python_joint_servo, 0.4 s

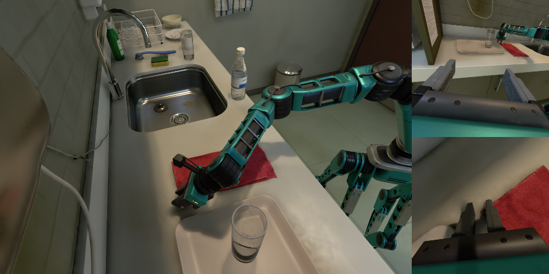R joints 69 70 -68 57 -135 76 76, 457 -728 24, 6 -63 -77, -100 -9 0, 24. L joints 24 46 -11 120 109 -53 138, 431 115 179, 30 -95 -11, -95 -30 -5, 94. Torso joints 226. Camera 748 -523 592, -68 -25 -69, -30 95 -5
right.servo_j([1.199, 1.221, -1.186, 0.996, -2.363, 1.329, 1.328])
right.gripper.move(0.024)
left.servo_j([0.416, 0.809, -0.196, 2.102, 1.907, -0.928, 2.413])
left.gripper.move(0.094)
torso.move(0.226)

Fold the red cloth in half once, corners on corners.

right.servo_j([1.237, 1.347, -1.151, 1.217, -2.317, 1.415, 1.263])
right.gripper.move(0.020)
